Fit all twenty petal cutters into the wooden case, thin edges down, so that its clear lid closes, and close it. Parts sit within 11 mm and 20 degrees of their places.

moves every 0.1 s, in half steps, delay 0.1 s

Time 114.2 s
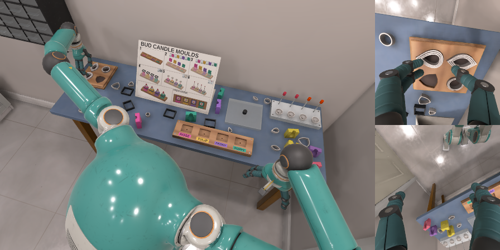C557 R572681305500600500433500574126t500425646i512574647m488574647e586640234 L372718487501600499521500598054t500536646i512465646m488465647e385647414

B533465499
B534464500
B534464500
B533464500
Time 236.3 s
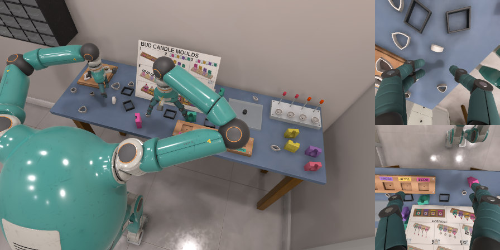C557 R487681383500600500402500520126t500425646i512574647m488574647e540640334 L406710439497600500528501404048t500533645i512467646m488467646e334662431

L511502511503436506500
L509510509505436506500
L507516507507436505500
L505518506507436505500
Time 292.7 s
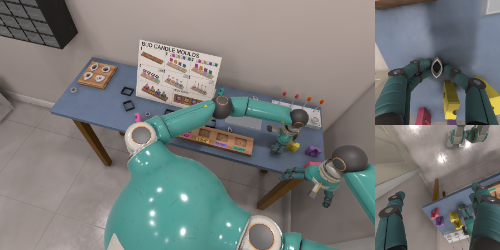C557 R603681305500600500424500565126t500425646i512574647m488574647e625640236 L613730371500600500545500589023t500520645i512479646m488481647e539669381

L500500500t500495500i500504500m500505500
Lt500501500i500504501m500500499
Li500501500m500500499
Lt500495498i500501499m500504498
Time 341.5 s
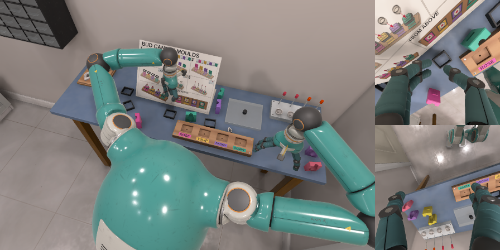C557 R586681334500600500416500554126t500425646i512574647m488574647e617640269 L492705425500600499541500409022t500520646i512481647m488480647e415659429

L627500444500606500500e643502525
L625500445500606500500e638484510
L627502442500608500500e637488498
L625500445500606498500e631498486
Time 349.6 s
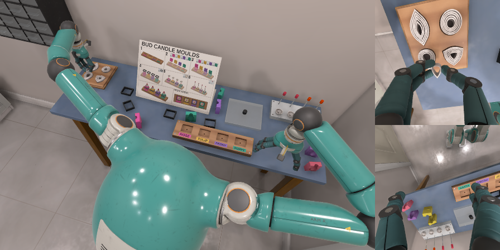C557 R586681334500600500416500554126t500425646i512574647m488574647e617640269 L372713482501600499589499455011t500515645i512487647m488486647e389650409

L485538512m500505499
L494528505t500496499i500502500m500504499
L498514502
L500506502
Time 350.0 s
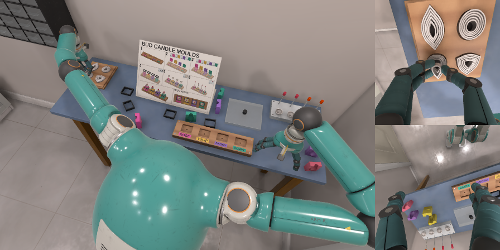C557 R586681334500600500416500554126t500425646i512574647m488574647e617640269 L368721485501600499591499459011t500515645i512487647m488485647e393657415

hold
hold
hold
L500504500500502500500
L502506502500504500500
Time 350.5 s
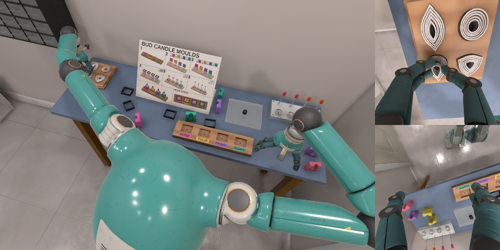C557 R586681334500600500416500554126t500425646i512574647m488574647e617640269 L368722485500600499591500459012t500515646i512487647m488485647e393657415

L502506502
L502506500500502500500
hold
L500502500
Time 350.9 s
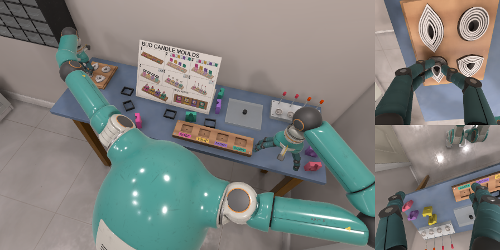C557 R586681334500600500416500554126t500425646i512574647m488574647e617640269 L368723485500600499590499457012t500515646i512487647m488485647e393658415

hold
hold
hold
hold
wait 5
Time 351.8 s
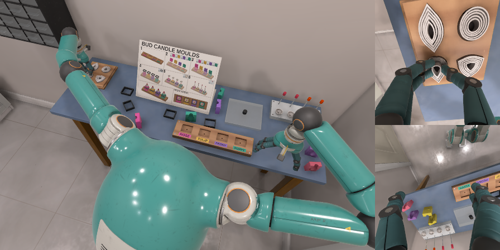C557 R586681334500600500416500554126t500425646i512574647m488574647e617640269 L368723485500600499590500457011t500515646i512487647m488485647e393658415

hold
hold
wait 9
L498502500t500497499m500504499
Lt500499500i500501500m500501500
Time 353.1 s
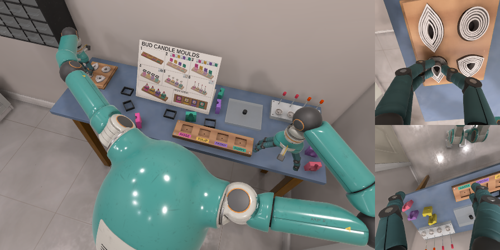C557 R586681334500600500416500554126t500425646i512574647m488574647e617640269 L368723485500600499590500457011t500515646i512487647m488485647e393658415

L500502500t500501500i500499500m500499500
Lt500502500i500498500m500498500
L500498500t500503500i500496500m500496500
L500494500t500504499i500495500m500495500
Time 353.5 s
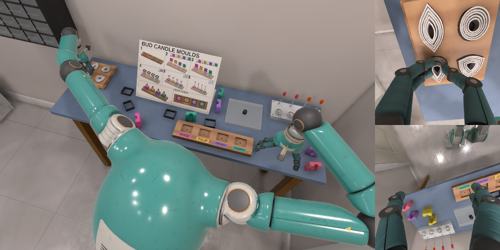C557 R586681334500600500416500554126t500425646i512574647m488574647e617640269 L368723485500600499590500457014t500517646i512487647m488485647e393658415

L500490500t500505500i500492500m500494500
L500488500i500494500m500496500
L500488500t500502500
L500492500i500499500
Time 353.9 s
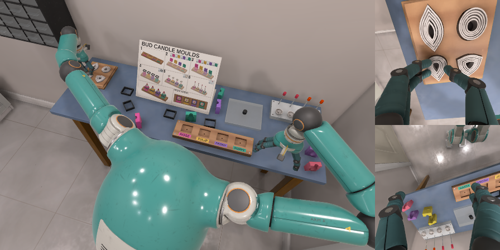C557 R586681334500600500416500554126t500425646i512574647m488574647e617640269 L368722485500600499590499457025t500522646i512480647m488479647e393658415

L500496500
hold
hold
L500500500
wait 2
L504478498t500506500i500494500m500494500
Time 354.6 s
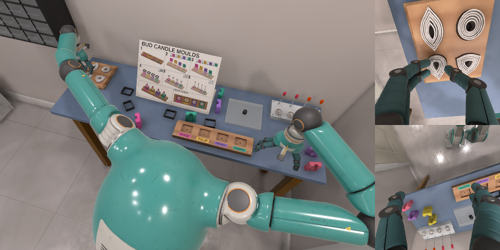C557 R586681334500600500416500554126t500425646i512574647m488574647e617640269 L368721485500600499590499457026t500522646i512479647m488478647e393657415

L512456495
L532444483
L557448468
L580464453
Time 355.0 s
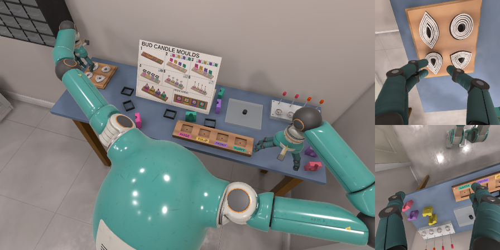C557 R586681334500600500416500554126t500425646i512574647m488574647e617640269 L372713483500600499590500457037t500527646i512473647m488473647e391652411

L595482448
L607492443
L616496437
L622500437
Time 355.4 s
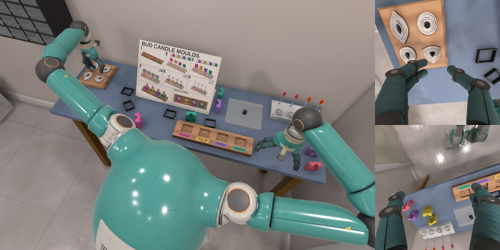C557 R586681334500600500416500554126t500425646i512574647m488574647e617640269 L391708473500600500590500457038t500528646i512473647m488473647e384641399

L624502437e492490481
L622502437
L622500437
L622500437
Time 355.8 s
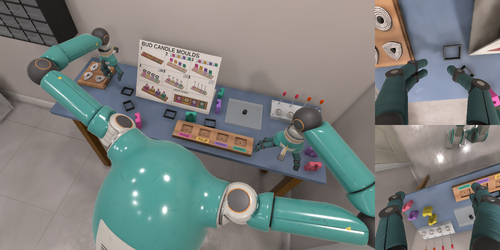C557 R586681334500600500416500554126t500425646i512574647m488574647e617640269 L417708459500600500590500457038t500528646i512473647m488473647e382637394

L620502439
L620502441
L623500443500498500500
L623500443500492500500
